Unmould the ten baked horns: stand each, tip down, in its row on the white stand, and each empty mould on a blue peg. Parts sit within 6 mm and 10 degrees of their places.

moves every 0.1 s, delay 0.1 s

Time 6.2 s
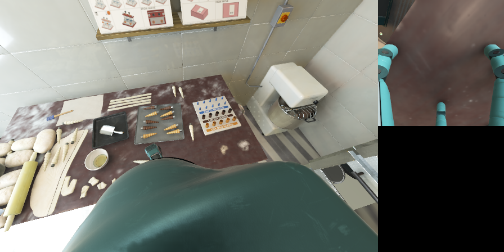C560 R459730297500600500453500588148t500416653i573542653m427542653e486646264

hold
R500495501503500502500
R500487504507501505500
R500480507510501507500
R500475509512501508500
R500473509514502509500
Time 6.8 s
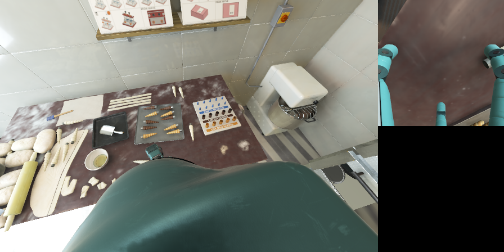C560 R458724300492599511454487588148t500416653i573542653m427542653e490647258

R500473509514502509500
R499473510514502509500
R499473510515502509500
R499473510515502510500
R499474510514501510500
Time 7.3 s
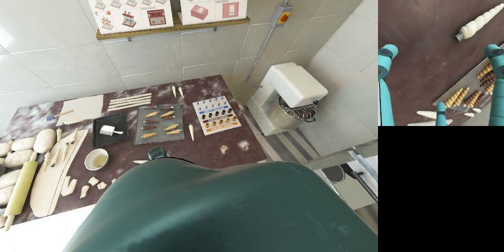C560 R458709306477590537462457582148t500416653i573542653m427542653e499648245

R499475509513501509500
R499478508512501507500
R500485505508501505500
R500494502
hold
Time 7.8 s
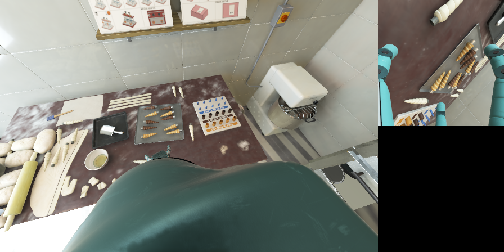C560 R457697310467578553470438572148t500416653i573542653m427542653e504647236

hold
hold
hold
R500500500 B500500499
B500500491
B500500477
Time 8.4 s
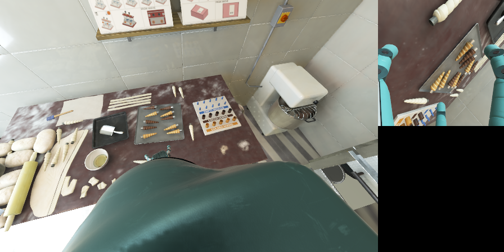C560 R457697310467578554470438572148t500416653i573542653m427542653e504647235

B500500461
R501500501 B500500448
B500500437
B500500430
B500500428
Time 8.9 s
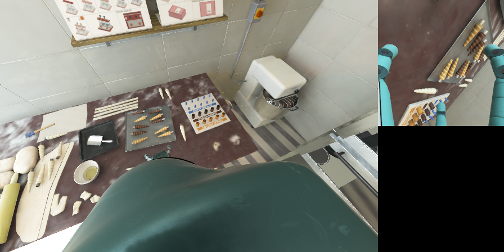C560 R457698311467578553470438572148t500416653i573542653m427542653e504647235

B500500428
B500500431
B500500437
B500500448
B500500461
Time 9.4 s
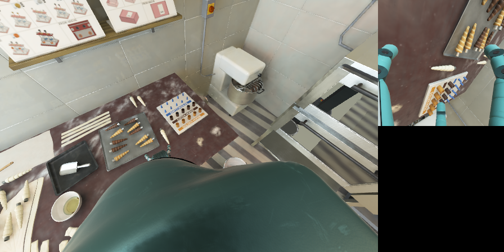C560 R457698311467578553470438572148t500416653i573542653m427542653e504647235

B500500476
B502500493
R499500499 B511500511
B525501530
B540502546
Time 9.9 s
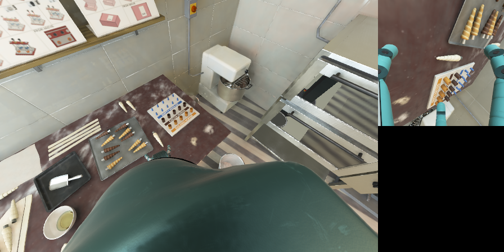C560 R457697311467578554470437572148t500416653i573542653m427542653e503647236

R496502505 B550502555
B551503555
B545502550
B533501536
B516501517
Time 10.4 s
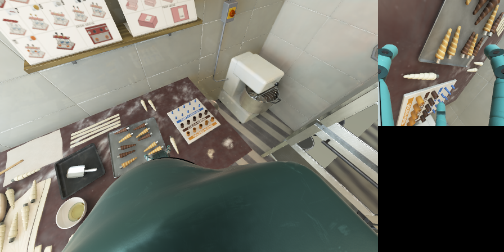C560 R457698309467578553470438573148t500416653i573542653m427542653e505646233

hold
R504498496
hold
hold
R498501503
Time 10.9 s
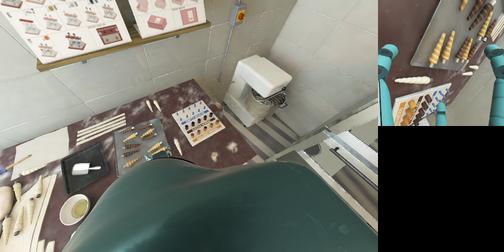C560 R457697311467578554470437572148t500416653i573542653m427542653e503647237

hold
hold
hold
hold
R491495508498505502500t500502500i499499500m501499500 B500500500
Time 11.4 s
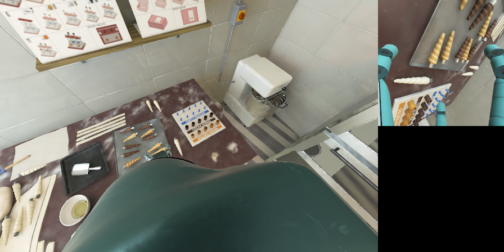C560 R457697311467578553470438572148t500416653i573542653m427542653e504647235

R480489517496510505500t500507500i494497500m506497500
R473484523494513507500t500512500i490494500m510494500
R472482524493515507500t500511500i490494500m510494500
R471480524493516507500t500508500i491495500m509495500
R471479524493516508500t500505500i491495500m509495500
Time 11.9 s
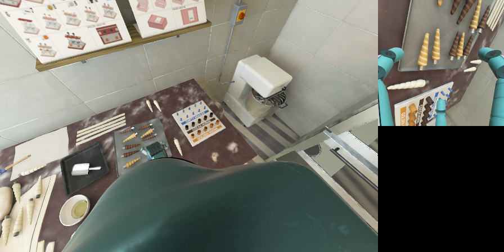C560 R448691319470579553490442581128t500428653i563536653m437536653e497648247

R471480524493515508500t500504500i491495500m509495500
R471479525493515508500t500506500i491495500m509495500
R471478525493516508500t500507500i491495500m509495500
R471478524493516507500t500508500i490494500m510494500
R472477524493515507500t500508500i490494500m510494500
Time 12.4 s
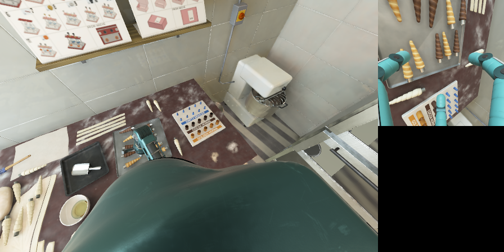C560 R432680332474582551522453586102t500437653i550529653m450529653e485645265

R472476524493515508500t500508500i490494500m510494500
R473476523493516508500t500508500i490494500m510494500
R472476523493516508500t500508500i495497500m505497500
R473476523493515508500t500510500i495497500m505497500
R473476523493515507500t500512500
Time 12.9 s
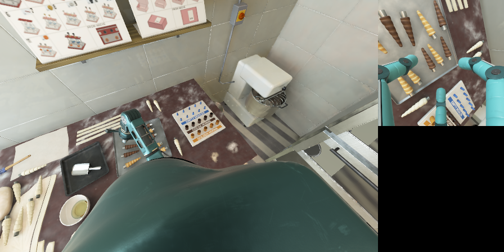C560 R417668344477585547552470580071t500450653i535520653m465520653e474638281

R473475522493515507500t500507499i489493497m511493497
R474475521493515508500t500502500i499500500m501500500
R475475521493515508500t500504499i498499499m502499499
R475475521492516508500t500502500i504503501m496503501
R475475521492516508500
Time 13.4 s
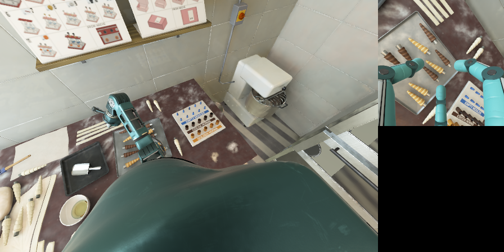C560 R403655356478589541576489564056t500460652i530517652m470517652e464627294

R475476520493515507500
R476477519493515507500
R477477519493515508500
R478478518493515508500
R480480517493515508500
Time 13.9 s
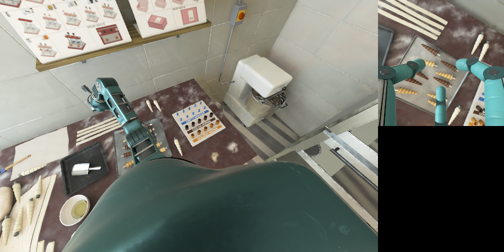C560 R389642367477591534591508540059t500462652i532519653m468519653e456612304

R482484516492516507500
R483488515492515507500
R486493513494513507500
R490497509495511506500
R495499505497507503500
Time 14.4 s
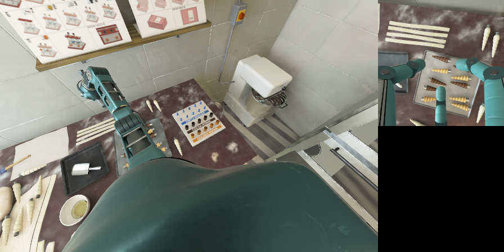C560 R380634375474592528596524511059t500462652i532519653m468519653e450600310

hold
hold
R500500499
hold
R500502500
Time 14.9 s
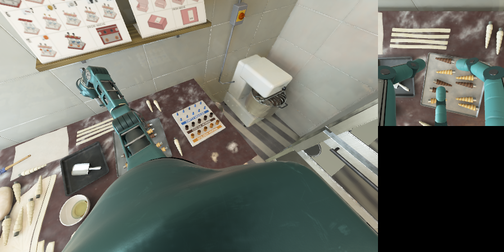C560 R378634376473593527596527505059t500462652i532519653m468519653e450598310

R500506500e500506500
R500510500e500511500
R500514500e500515500
R500517500e500518500
R500522500e500521500
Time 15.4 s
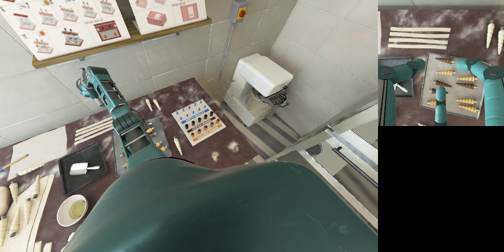C560 R378634376473593527596527505059t500462652i532519653m468519653e450598310

R500525500e500522500
R500525500e500522500
R500524500e500522500
R500521500e500522500
R500521500e500522500
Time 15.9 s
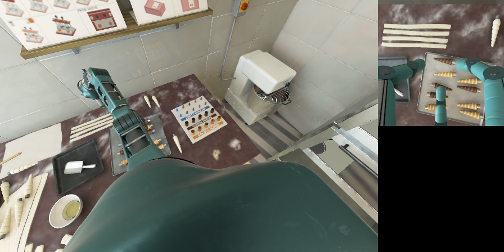C560 R378636376473593527596527505059t500462652i532519653m468519653e450598310

R500521500e500521500
R500521500e500520500
R500519500e500520500
R500520500e500521500
R500522500e500522500
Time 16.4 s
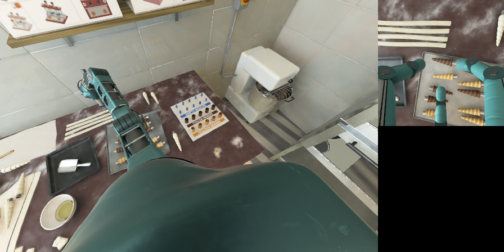C560 R378636376473593527596527505059t500462652i532519653m468519653e450598310

R500521500e500521500
R500519500e500520500
R500520500e500520500
R500521500e500521500
R500522500e500522500
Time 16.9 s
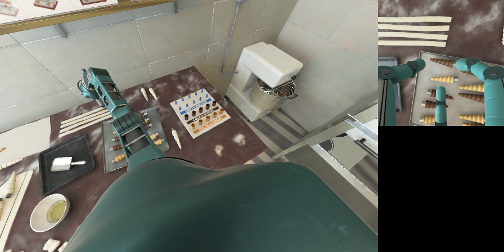C560 R378636376473593527596527505059t500462652i532519653m468519653e450598310

R500522500e500522500
R500521500e500521500
R500520500e500521500
R500520500e500522500
R500522500e500523500
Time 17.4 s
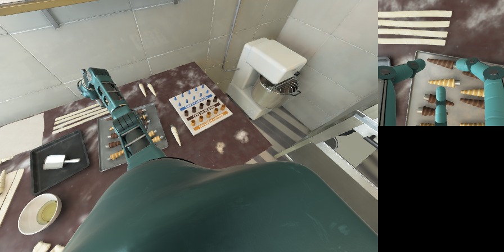C560 R378636376473593527596527505059t500462652i532519653m468519653e450598310

R500523500e500523500
R500523500e500523500
R500523500e500523500
R500522500e500523500
R500522500e500523500
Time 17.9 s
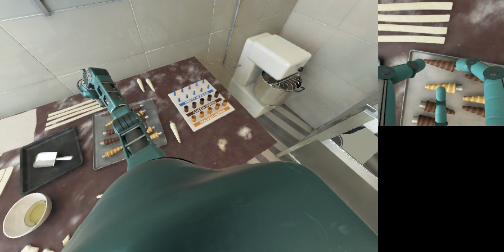C560 R378636376473593527596527505059t500462652i532519653m468519653e450598310

R500520500e500522500
R500517500e500521500
R500513500e500517500
R500510500e500511500
R500505500
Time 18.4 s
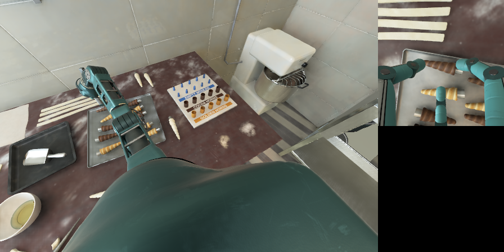C560 R378634376473592527596527505059t500462652i532519653m468519653e450598310

hold
hold
R501511500
R500520501
R500526502499501500500
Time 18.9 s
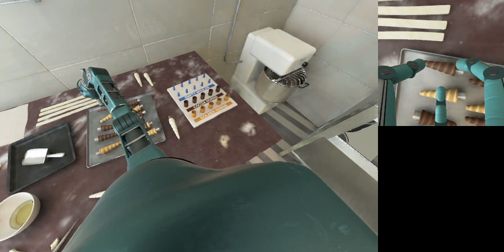C560 R378637376473593527596526505059t500462652i532519653m468519653e450599310

R500527503
R500525503
R499520503
R499515503
R499513502t500503500i497499500m503499500
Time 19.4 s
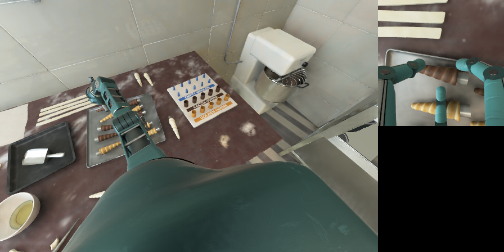C560 R378649378473593526596527504059t500462652i532519653m468519653e450598310

R500509501t500505500i496497500m504497500
R500504500t500505500
R500503499t500501500i498499500m501499500
Rt500504499i494497498m506497498
R500502499t500508498i490494497m510494497
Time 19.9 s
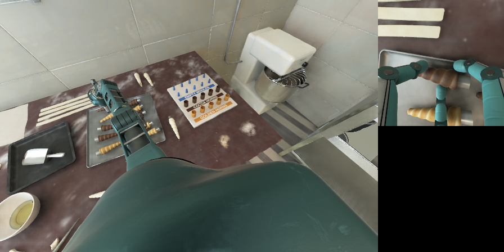C560 R378652378473593526596527504049t500467652i528516652m472516652e449596311

Rt500506499i492496498m507496498
Rt500505499i492496498m507496498
Rt500504498i493496497m507496497
Rt500506498i491495497m510494497
hold
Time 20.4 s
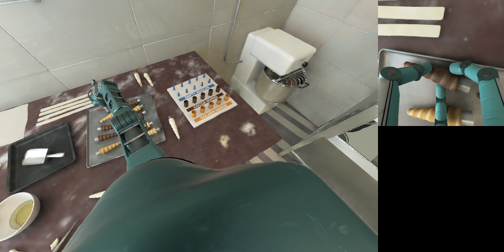C560 R378653378473593526596527504035t500474650i522512651m477513651e450597311

Ri493496498
Ri494497498m510494496
Ri494497498
R500495500t500503500i494497498e501499499
R500487500i494497498e501493498
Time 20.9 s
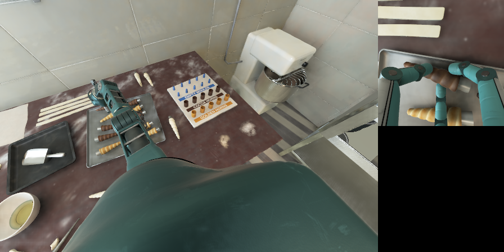C560 R378653378473593526596527504033t500475650i520512651m477513651e450597311

R500479500i493497498m510494496e501487498
R500479500i493497497e501484499
R501483499i493498497e501485499
R500484500t500501499i493498497e501483499
R500484500i493498497e500483499
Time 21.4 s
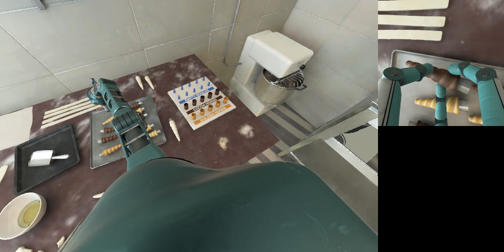C560 R378651378473593526596527504032t500477651i520512651m478513651e450599310

R500485500i493498497e500483499
R500491500i493499498e501482499
Ri493499498e500489499
R500500500i492499498m511495496
Ri492499497
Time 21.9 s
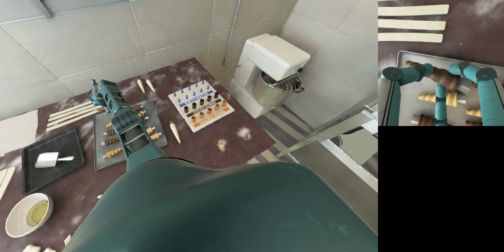C560 R378653378473593526596527504032t500476650i521512651m478513651e450597311

Ri492499497m510495496
Ri492499497m511495496
R508498507502501499500i492500497m511495495
R519497517505501497500i492500497m511495495
R529496526507502494500t500501500i492500497m511495495
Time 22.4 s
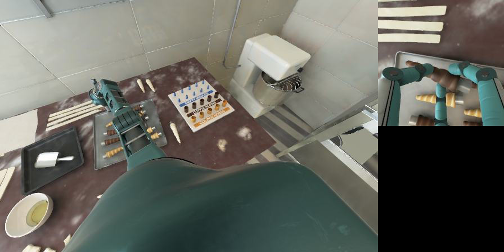C560 R380652380475592528597525504032t500476650i520512651m478513651e450597311

R535495531508503493500i492500497m510495496
R539494533509503492500i492500497m510495496
R541495531509503492500i492500498m510495496
R542494530509503491500i492500498m510495496
R542494528509503491500i492500498m511495496
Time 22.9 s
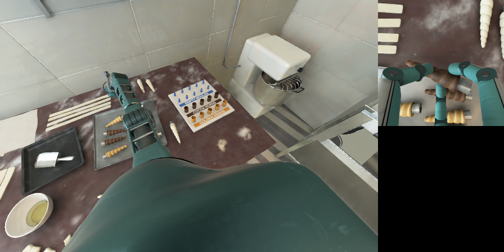C560 R400649396489589543599512502032t500476651i521512651m478513651e457599314

R543493527508503491500i492500498m511495496
R544494526507503490500i492500497m511495495
R545494525507504489500t499500500i492500497m511495495
R546494523507504489500i492501497m511495495
R547495520506504489500i492501498m510496496
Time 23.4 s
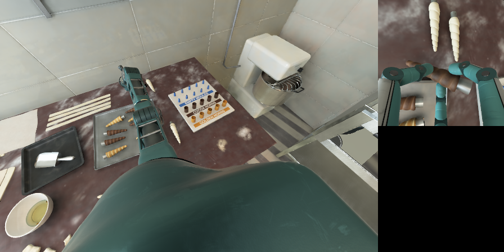C560 R424646411507583556600494496032t500476651i521512651m478513651e464600318

R547496518505504489500i492501498m510496496
R547495517505504489500i492501498m511495496
R549495516505504489500i491501497m512495495
R550495513504504488500i491501497m512495495
R550495512503504488500i491501497m511496495
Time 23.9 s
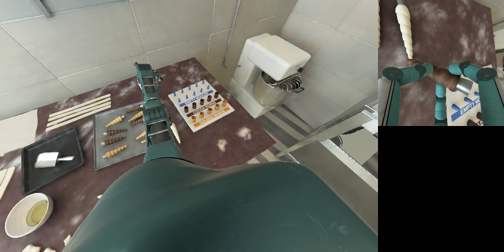C560 R451643421527573562596474488032t500476651i521512651m479512651e472601320

R550495510503505488500i491500497m510496496
R550495508503505488500i491500497m510496496
R551494506502505488500i491500497m510496496
R551493504501505489500i491500497m510496496
R551494502501506489500i491500497m510496496
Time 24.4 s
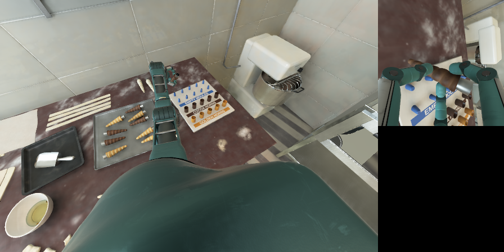C560 R479640425548562562587455479032t500476651i521512651m479512651e480603321

R551495500500506488500i491500497m510496496
R551495498499506488500i491500497m510496496
R551496496499505488500i491500497m511496496
R551497494498505488500i491500497m511496496
R551497492498506489500i491500497m511496496
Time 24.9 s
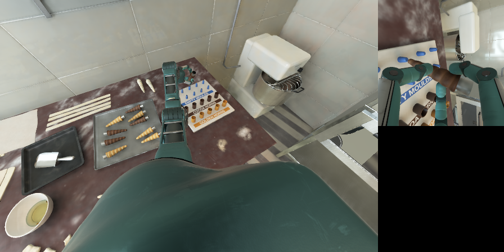C560 R507637424566551556573438471032t500476651i521512651m479512651e488605322

R551498490497506489500i491500497m511496496
R550499489496506488500i491500497m511496495
R550499488496506488500i491500497m511496495
R549500485495506488500i491500497m511497496
R545502484494505488500i491500497m510497496
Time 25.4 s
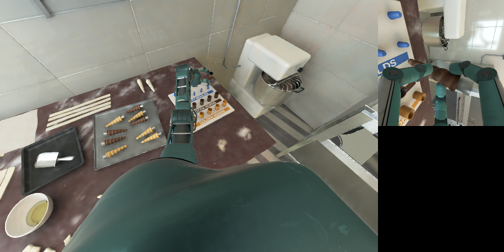C560 R535636418580538545555422469032t500476651i521512651m479512650e496607321

R538503484494504488500i491500497m510497496
R525503488496503492500i491500497m510497496
R510500494i491500497m511497496
R502499499500501499500i491500497m511497496
R499500500i491500497m511497496
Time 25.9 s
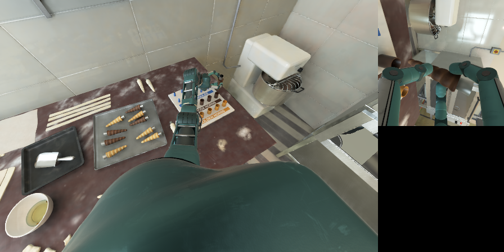C560 R549637412587530538542413472032t500476651i521512651m479512651e501609319

Ri491500497m511497496
R499500500498499502500i491500497m511497496
R499502500494498504500i491500497m511497496
R500502500492498506500i491500497m511497496
R499502501491498507500i491500497m511497496
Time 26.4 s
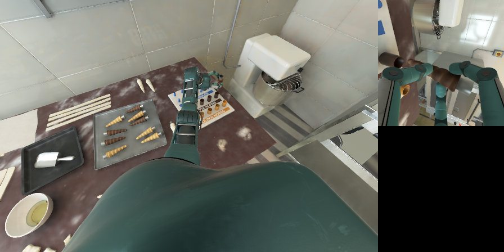C560 R548638412586535538545413478032t500476651i521512651m479512651e502608320

R499507501493498505500i491500497m511497496
R500514500t499500500i491500497m511497496
R500521499i491500497m511497496
R500525499i491500497m511497496
R500522500i491500497m511497495
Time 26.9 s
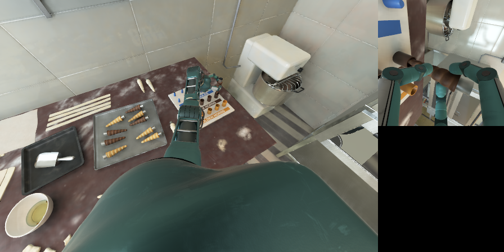C560 R548645412583542536550415485032t500476651i521512651m479512651e503603323

R500515500i491500497m511497495
R499508500i491500497m511497496
R499504500i490499497m510498496
Ri490499497m510498496
Rt500503499i493496497m506496498
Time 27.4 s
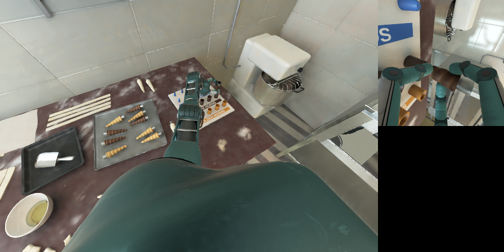C560 R548651412583542537550415485032t500476651i521512651m479512650e503602323

hold
Rt500501499i495497498m505497498
Rt500494501i502501500m499501500
Rt500488502i508505501m492505501
Rt500488503i510506502m491505502
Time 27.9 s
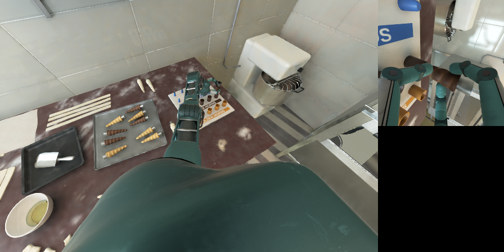C560 R548651412583542537550415485036t500474651i522513651m477513651e503602323

Rt500492501i509505501m492505501
Ri504502501
Rt500499500m498501500
hold
R495495498
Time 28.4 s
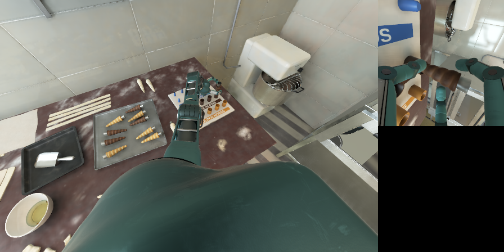C560 R548651412583542537550415485056t500464652i531518653m468518652e503602323

R486486496i499499500
R480479494502501501500t500505500i495497500m504498500
R481475493505502503500
R488475496510503505500t500505500i495497500m504498500
R496475501514503507500t500501500i499499500m501499500
